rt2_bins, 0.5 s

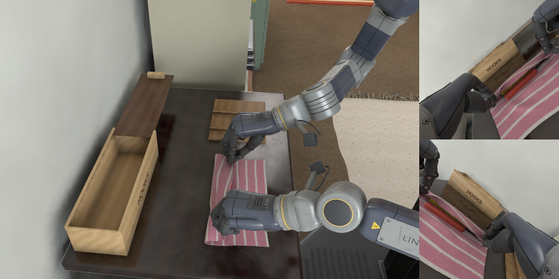R 452 6 33, 40 5 -92, 91 10 40, 0, tips 16 38 126, 24 49 125, 8 50 126, -10 43 56, -22 42 51. L 454 207 33, 39 -8 -92, -90 18 -40, 0, tips 15 -39 126, 24 -49 125, 7 -52 126, -10 -43 56, -22 -41 51. Base. Camera 443 651 626, 7 -76 -64, -100 -10 0

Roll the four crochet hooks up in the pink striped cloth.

0 128 128 128 128 128 128 211 127 107 133 130 145 130 129 145 131 128 125 136 128 126 134 128 128 128 128 128 128 212 127 149 132 130 111 131 128 113 131 128 130 133 128 129 132 128 128 128
